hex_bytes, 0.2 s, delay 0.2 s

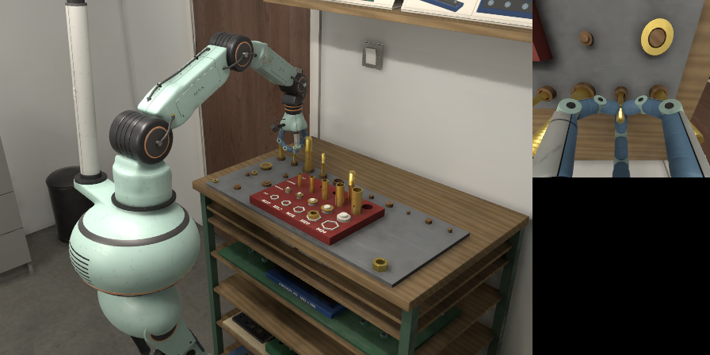R 76 798 1835, 1 100 0, -19 0 98, 6, tips 0 -11 132, 9 5 133, -10 6 132. Base. Camera 1681, -1 44 90, 100 3 0

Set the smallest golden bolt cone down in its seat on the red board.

7FE801786800800800FFF800800800800800800800800800800800800
